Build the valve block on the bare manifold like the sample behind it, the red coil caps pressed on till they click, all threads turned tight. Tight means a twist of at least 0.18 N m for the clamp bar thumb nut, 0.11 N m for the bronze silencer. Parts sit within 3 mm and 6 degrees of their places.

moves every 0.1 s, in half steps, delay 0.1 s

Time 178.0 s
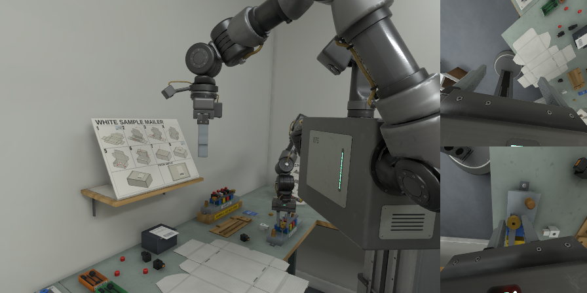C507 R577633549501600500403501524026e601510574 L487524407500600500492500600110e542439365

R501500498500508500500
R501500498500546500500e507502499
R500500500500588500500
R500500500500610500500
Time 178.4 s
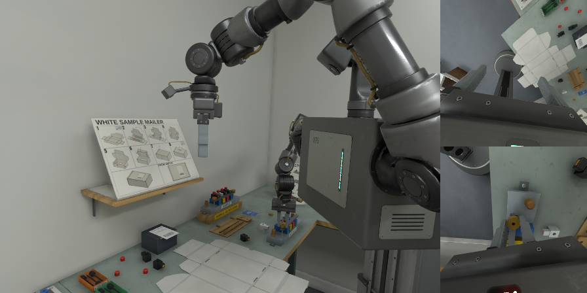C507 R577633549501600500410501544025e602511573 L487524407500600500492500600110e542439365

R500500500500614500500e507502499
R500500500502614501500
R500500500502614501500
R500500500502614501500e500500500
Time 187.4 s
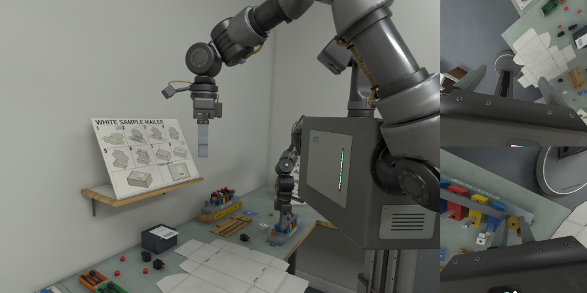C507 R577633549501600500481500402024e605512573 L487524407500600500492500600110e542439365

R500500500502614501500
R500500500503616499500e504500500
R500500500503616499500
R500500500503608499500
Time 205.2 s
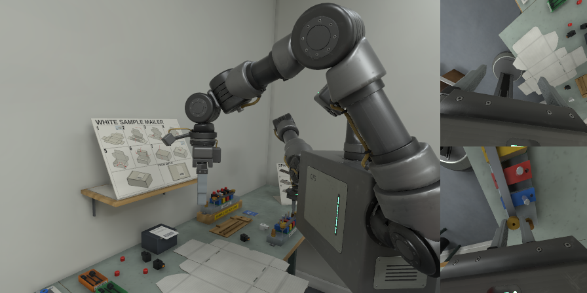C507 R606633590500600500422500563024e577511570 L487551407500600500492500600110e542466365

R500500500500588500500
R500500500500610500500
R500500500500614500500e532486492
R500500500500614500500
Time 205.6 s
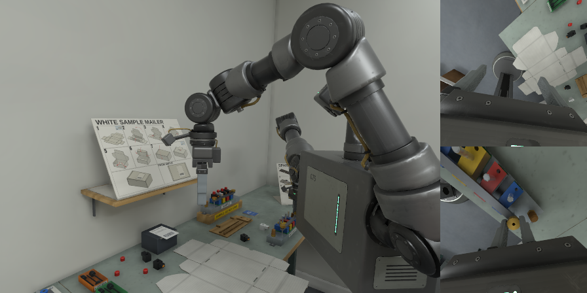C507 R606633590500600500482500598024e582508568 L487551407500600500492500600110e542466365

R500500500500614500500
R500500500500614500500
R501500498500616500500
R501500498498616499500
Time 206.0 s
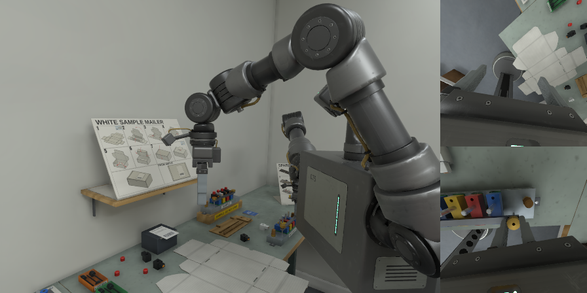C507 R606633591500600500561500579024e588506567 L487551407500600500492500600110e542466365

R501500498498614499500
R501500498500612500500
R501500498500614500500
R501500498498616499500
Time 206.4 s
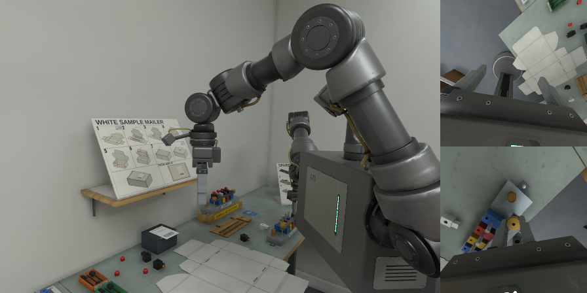C507 R606633591500600500600500510024e594505565 L487551407500600500492500600110e542466365

R501500498498614499500
R499500497500614500500
R499500497500616500500
R499500497498616499500
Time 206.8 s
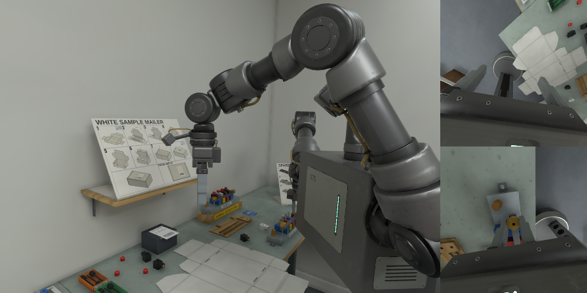C507 R606633591500600500574500433024e601505563 L487551407500600500492500600110e542466365

R498500499500614500500
R498500499500614500500
R498500499499614502500
R498500499499614502500
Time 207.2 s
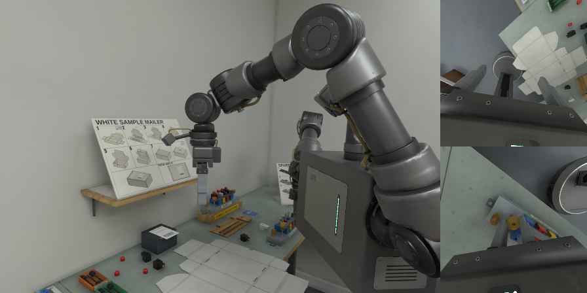C507 R606633591500600500501500400024e608506562 L487551407500600500492500600110e542466365

R498500499500614500500
R498500499500614500500
R498500499499614502500
R500500500499614502500
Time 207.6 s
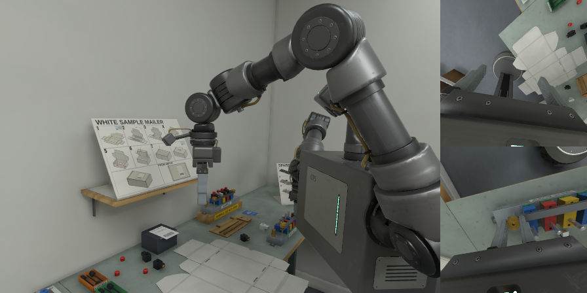C507 R606633590500600500427500432024e615508560 L487551407500600500492500600110e542466365

R500502500500614500500
R500502500500614500500
R500502500500606500500
R500502500500568500500
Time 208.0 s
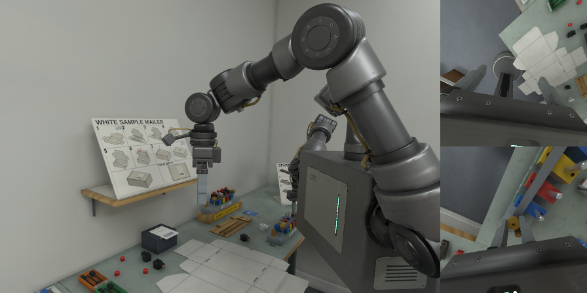C507 R606633590500600500400500506024e621511558 L487551407500600500492500600110e542466365

R500500500500526500500
hold
hold
R500500500500452500512
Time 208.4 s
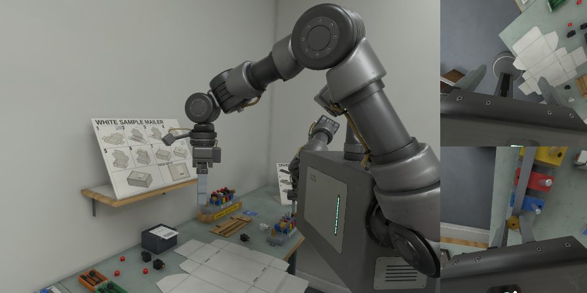C507 R606633590500600500401500517024e622512558 L487551407500600500492500600110e542466365

R500500500500402500500
R500500500500378500500
R498500499499376502500
R500500500499378502500
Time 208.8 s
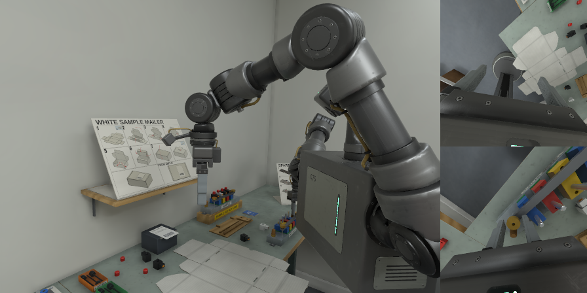C507 R606633590500600500418500443036e617509559 L487551407500600500492500600110e542466365

R500500500500378500500
R500500500502376501500
R501500498502376501500
R501500498500378500500
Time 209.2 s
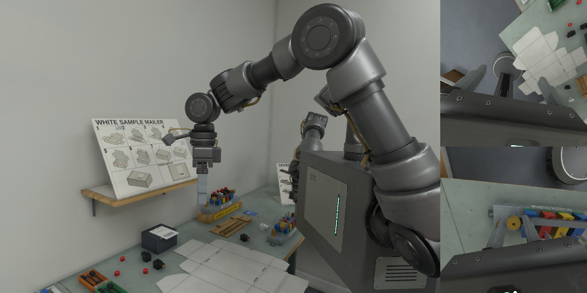C507 R606633590500600500493500400036e609506561 L487551407500600500492500600110e542466365

R500500500500378500500
R500498500500378500500
R500500500500376500500
R500500500500378500500
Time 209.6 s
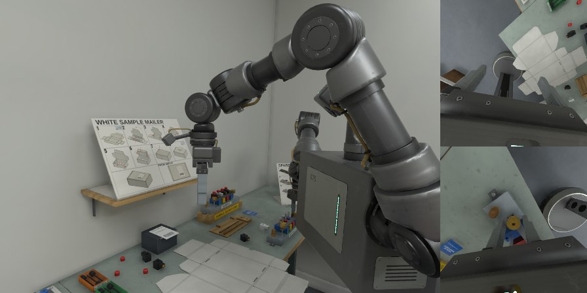C507 R606633590500600500573499431036e602505563 L487551407500600500492500600110e542466365

R500500500500376500500
R500498500501378503500
R500500500499378502500
R501500498500378500500
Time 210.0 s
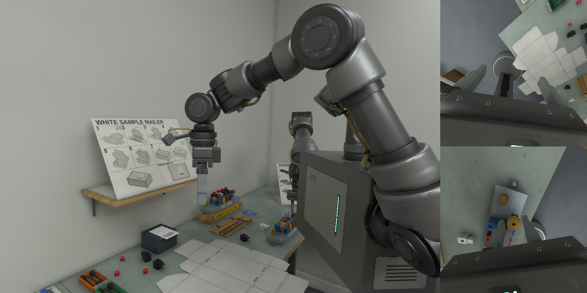C507 R606633591500600499599500513036e594505565 L487551407500600500492500600110e542466365

R500500500502378501500
R500500500500378500500
R500498500500376500500
R501500498499376502500
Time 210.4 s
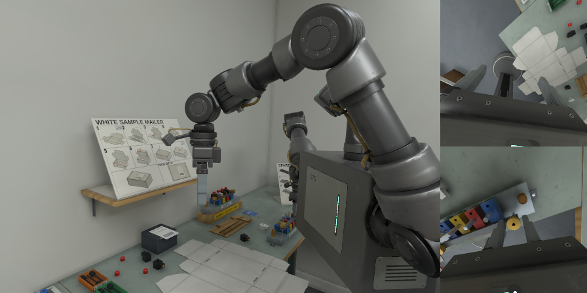C507 R606633591500600500551500586036e587507567 L487551407500600500492500600110e542466365

R501500498499378502500
R500500500500378500500
R500500500500378500500
R500500500500378500500
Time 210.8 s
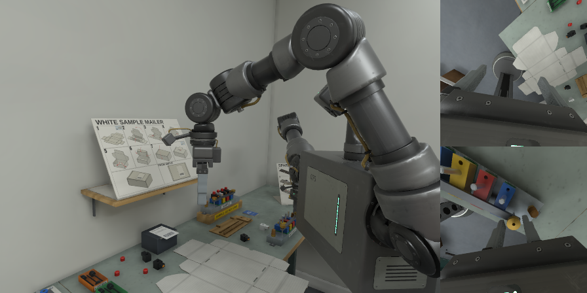C507 R606633591500600500466500594036e580509569 L487551407500600500492500600110e542466365

R500500500500386500482
R501498498499426502500
hold
R500500500500496500500
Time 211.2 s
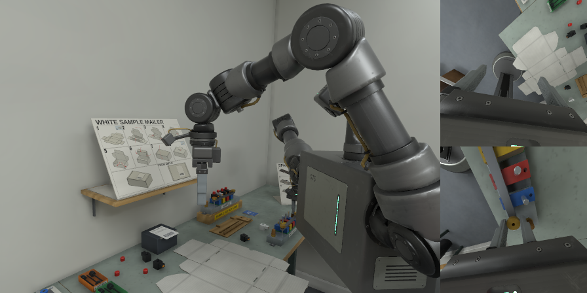C507 R606633590500600499422500562025e577511570 L487551407500600500492500600110e542466365

R500500500500508500500e509496500
R500500500500546500500
R500500500500588500500
R500500500500612500500
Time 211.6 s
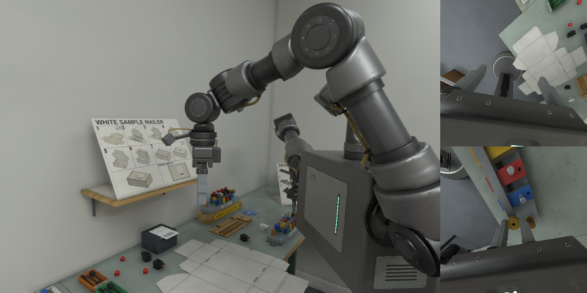C507 R606633590500600499445500584024e579510569 L487551407500600500492500600110e542466365

R500500500500614500500
R500500500501614498500
R500500500501614498500
R500500500500616500500
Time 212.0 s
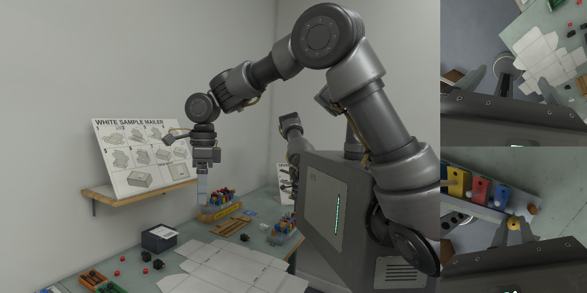C507 R606633591500600500524500597024e585508568 L487551407500600500492500600110e542466365

R501500498500616500500
R501500498500614500500
R501500498500614500500
R501500498500614500500e537494490
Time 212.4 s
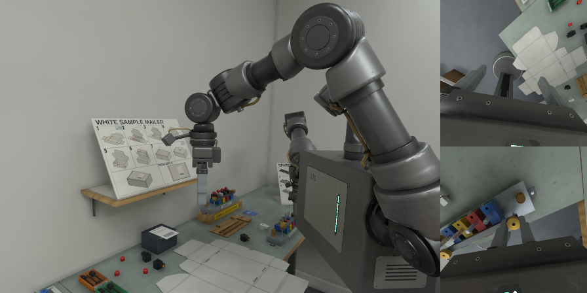C507 R606633591500600500588500547024e591506566 L487551407500600500492500600110e542466365

R501500498500614500500
R501500498500614500500
R501500498498616499500
R499500497498614499500
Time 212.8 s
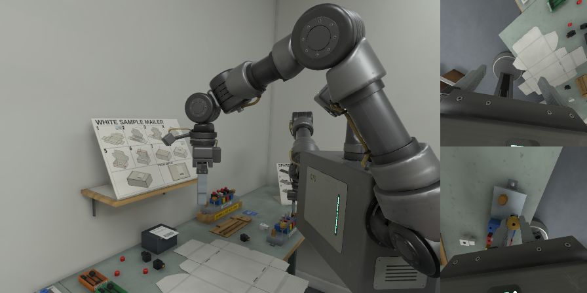C507 R606633591500600500595500467024e598505564 L487551407500600500492500600110e542466365

R499500497500614500500
R499500497500614500500
R498500499500614500500
R498500499500616500500
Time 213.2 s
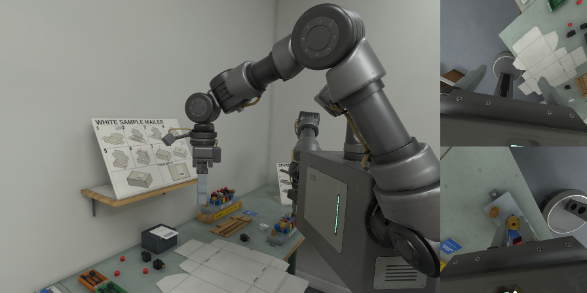C507 R606633591500600500540500408024e605506563 L487551407500600500492500600110e542466365

R498500499500614500500
R498500499500612500500
R498500499500614500500
R498502499500616500500
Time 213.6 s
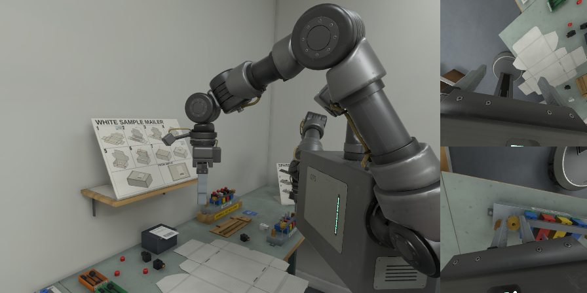C507 R606633590500600500459500409024e612507561 L487551407500600500492500600110e542466365

R498502499500614500500
R500502500500614500500
R500502500500614500500
R500502500500614500500
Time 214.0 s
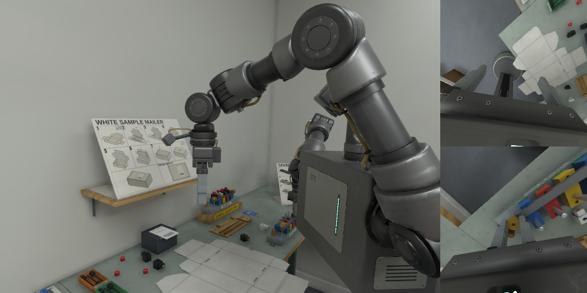C507 R606633590500600500405500468024e619510559 L487551407500600500492500600110e542466365

R500502500500608500500
R500502500500568500500
R500502500500528500500
hold
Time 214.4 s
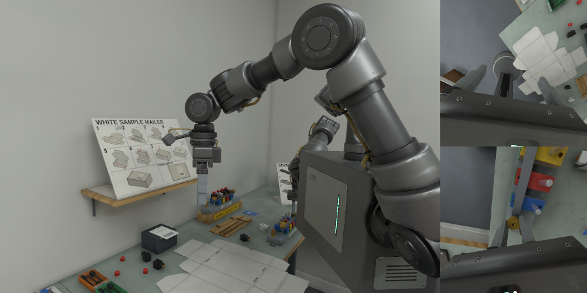C507 R606633590500600500402500519024e623512558 L487551407500600500492500600110e542466365

hold
R500502500500452500512
R500502500500406500500
R500502500500384500500
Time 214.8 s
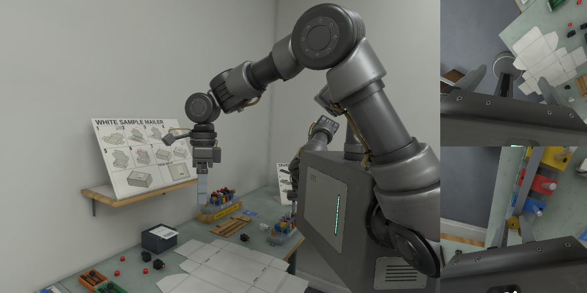C507 R606633590500600500401500488024e621511558 L487551407500600500492500600110e542466365

R500502500500384500500
R500502500500384500500
R500502500499382502500
R500500500499382502500
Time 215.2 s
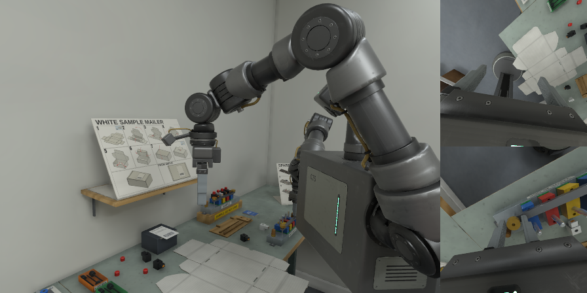C507 R606634590500600500442500419036e614508560 L487551407500600500492500600110e542466365

R500498500500384500500
R500498500502386501500
R500500500502386501500
R500500500500386500500
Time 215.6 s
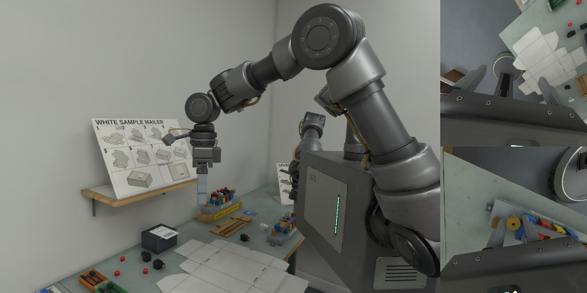C507 R606633590500600500521500402036e607506562 L487551407500600500492500600110e542466365

R500500500500386500500
R500500500500386500500
R500500500502386501500
R501500498502386501500
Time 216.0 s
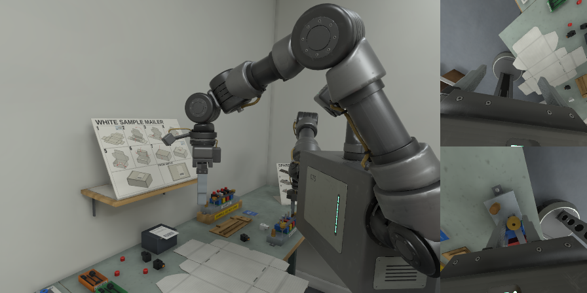C507 R606634590500600500586500449036e600506564 L487551407500600500492500600110e542466365

R500498500500386500500
R500498500500386500500
R500500500500386500500
R501500498500386500500
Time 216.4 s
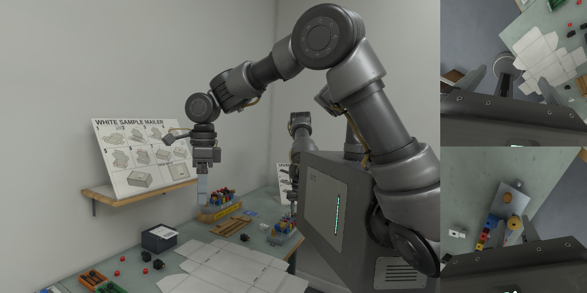C507 R606633591500600500596500530036e593506566 L487551407500600500492500600110e542466365

R501500498499386502500
R500500500499384502500
R500500500500386500500
R500500500500386500500
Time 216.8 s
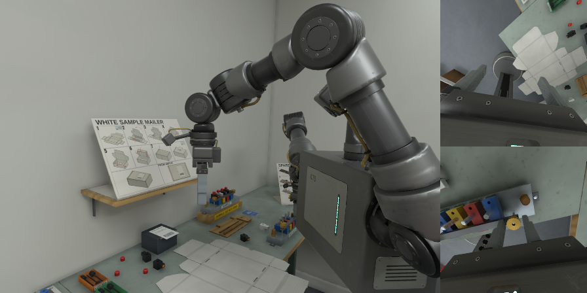C507 R606633590500600500543500590036e586507568 L487551407500600500492500600110e542466365

R500500500500386500500
R500500500499386502500
R501500498499386502500
R501498498502386501500
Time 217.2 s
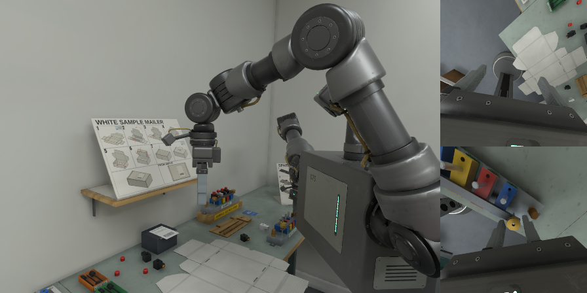C507 R606633591500600499463501593036e580510569 L487551407500600500492500600110e542466365

R498500499502394501482
R500500500500432500500
R500500500500472500500
hold
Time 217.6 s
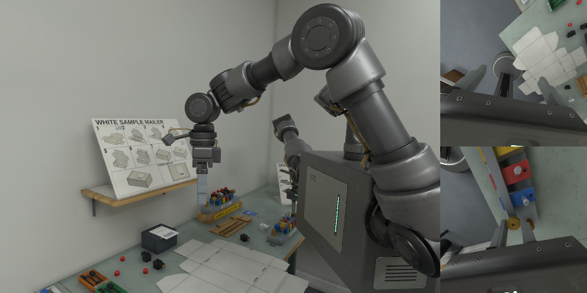C507 R606633590500600500422500562026e577511570 L487551407500600500492500600110e542466365

R500500500500508500500
R500500500500548500492
R500500500500588500500e526488496
R500500500500608500500
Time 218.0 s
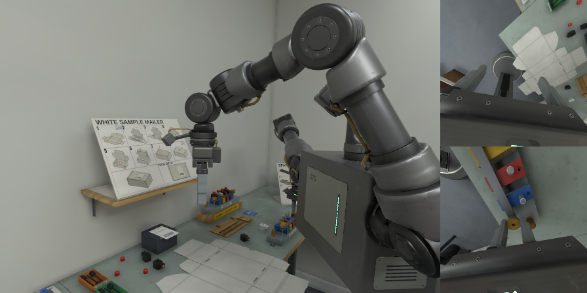C507 R606633590500600500445500584025e579510569 L487551407500600500492500600110e542466365

R500500500500614500500
R500500500500616500500
R500500500500614500500
R501500498500614500500
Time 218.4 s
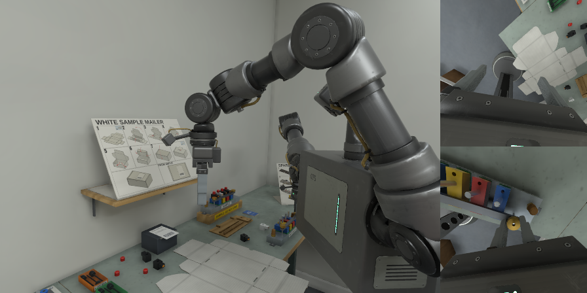C507 R606633591500600500525500597025e585508568 L487551407500600500492500600110e542466365

R501500498500614500500
R501500498500614500500
R501500498500614500500
R501500498500614500500
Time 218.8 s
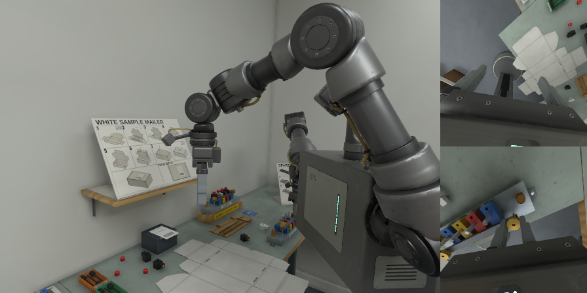C507 R606633591500600500588500548025e591506567 L487551407500600500492500600110e542466365

R501500498500616500500
R501500498500614500500
R499500497500614500500e540498489
R499500497500614500500
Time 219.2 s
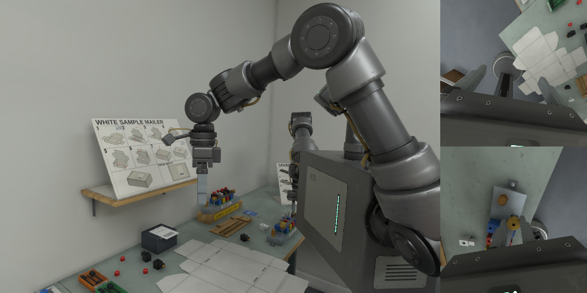C507 R606634591500600500595500468025e598506565 L487551407500600500492500600110e542466365

R499500497500614500500
R499500497500614500500
R499500497500614500500
R498500499499614502500
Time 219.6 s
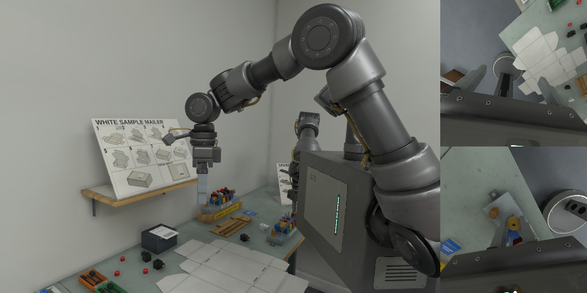C507 R606634591501600500540500408025e605506563 L487551407500600500492500600110e542466365

R498500499499614502500
R498500499500614500500
R498500499500614500500
R498500499500614500500
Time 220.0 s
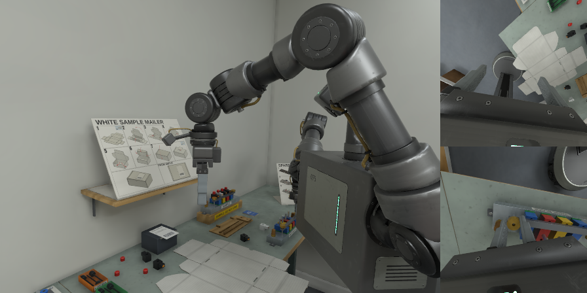C507 R606634590501600500460500408025e612508561 L487551407500600500492500600110e542466365

R498500499500614500500
R498500499500614500500
R500500500502616501500
R500500500502614501500
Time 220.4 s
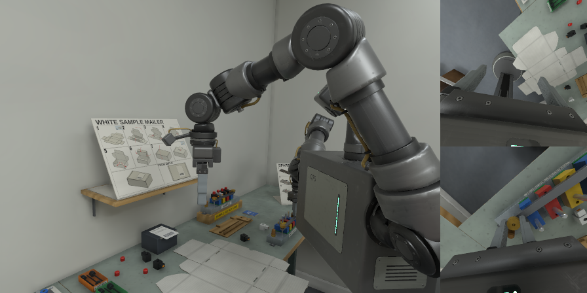C507 R606634590500600500405500468025e619510559 L487551407500600500492500600110e542466365

R500500500500606500500
R500500500500568500500
R500500500500528500500
hold
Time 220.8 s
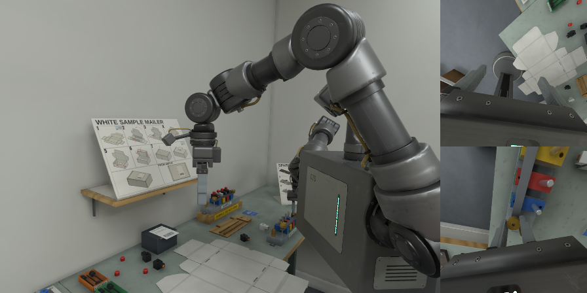C507 R606634590500600500402500518025e623513558 L487551407500600500492500600110e542466365

hold
R500500500500454500510
R500500500500410500500
R500500500500390500500
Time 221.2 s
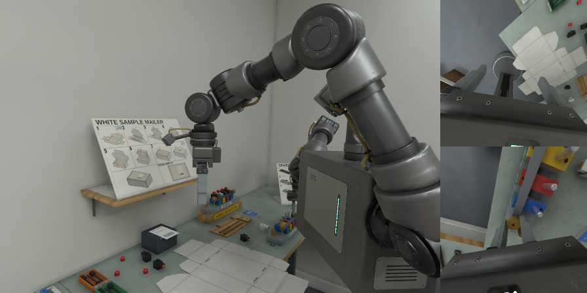C507 R606634590500600500401500488032e621511558 L487551407500600500492500600110e542466365

R500500500500388500500
R500500500500388500500
R500500500499388502500
R500500500499388502500
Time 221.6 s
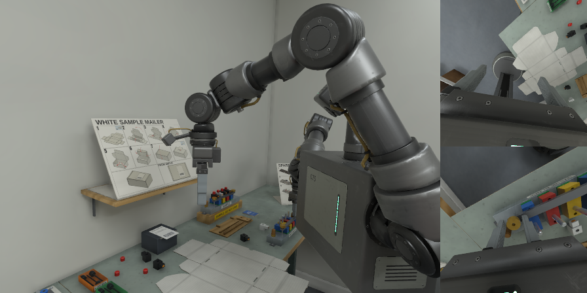C507 R606634591500600499441500419035e614509560 L487551407500600500492500600110e542466365

R501498498502390501500
R501500498502390501500
R500500500500388500500
R500500500500388500500
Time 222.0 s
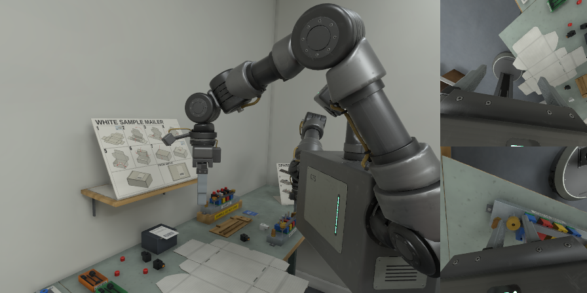C507 R606634591500600500517500401035e608507562 L487551407500600500492500600110e542466365

R500500500500388500500
R500500500500390500500
R500498500500388500500
R501498498500388500500
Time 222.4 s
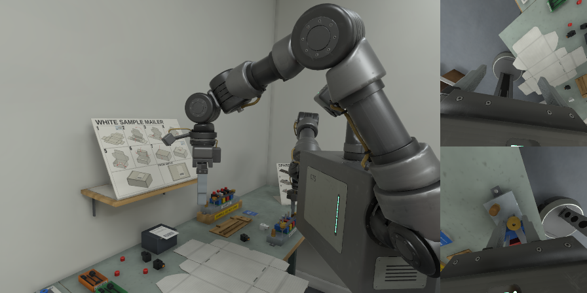C507 R606634591500600499583500444035e601506564 L487551407500600500492500600110e542466365

R501500498502390501500
R500500500502388501500
R500500500500388500500
R500498500500390500500
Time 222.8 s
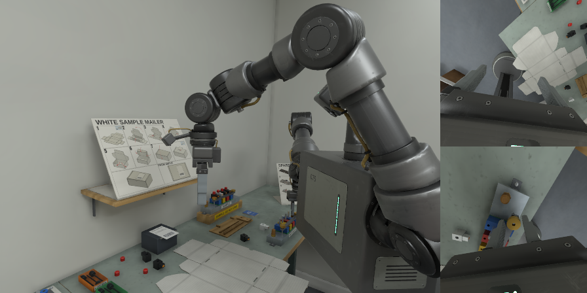C507 R606634591500600500598500521035e594506566 L487551407500600500492500600110e542466365

R500500500499398502483
R501500498499434502500
R501500498500472500500
hold
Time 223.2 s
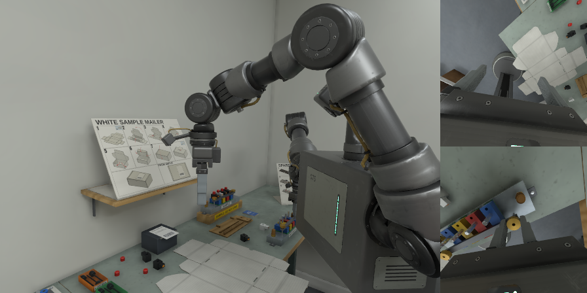C507 R606634590500600500576500565025e590507567 L487551407500600500492500600110e542466365

R500500500500508500500
R500500500500548500500
R500500500500590500494
R500500500500612500500
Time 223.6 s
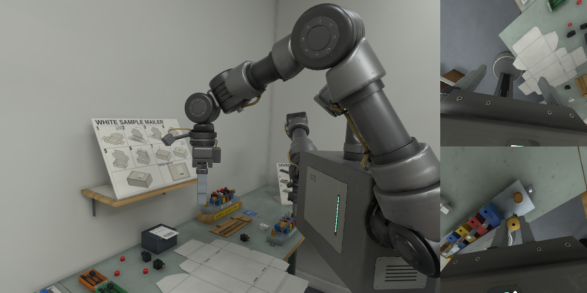C507 R606634590500600500593500538024e593506566 L487551407500600500492500600110e542466365

R500500500500616500500
R500500500500616500500
R500500500500616500500
R500500500500616500500
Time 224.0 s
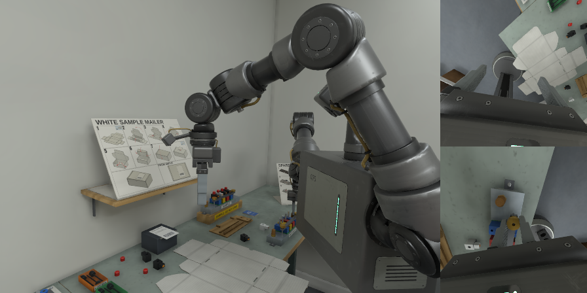C507 R606634590500600500590500457024e599506564 L487551407500600500492500600110e542466365

R500500500500616500500
R500500500498616499500
R500500500498616499500
R500500500500616500500
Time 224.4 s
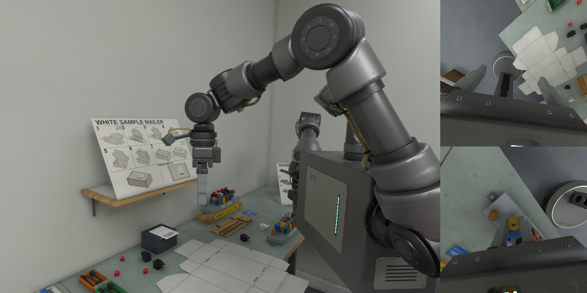C507 R606634591500600500528500404024e606506563 L487551407500600500492500600110e542466365

R500500500500614500500
R500500500500594500500
R500500500500568500500
R500500500500536500500
